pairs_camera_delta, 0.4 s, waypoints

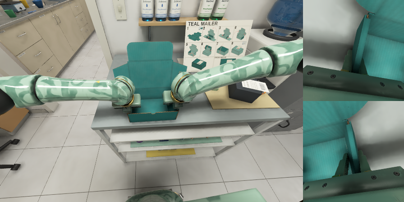R 99 10 539, -4 26 97, 100 -5 6, 25. L -103 33 541, -2 31 95, 100 -6 4, 9. Base. Head -8 50. Camera 454, 0 -64 -76

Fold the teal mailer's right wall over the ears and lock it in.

R: position x=+8 y=+5 z=+6 rotation rx=-0.6 ry=+0.7 rz=-0.6 grip=-12 | L: position x=+0 y=+3 z=+5 rotation rx=+2.1 ry=+0.1 rz=-0.1 grip=-9 | base forward=+0 left=+0 turn_left=+0.0 | head pan=+0.1 tilt=+0.0
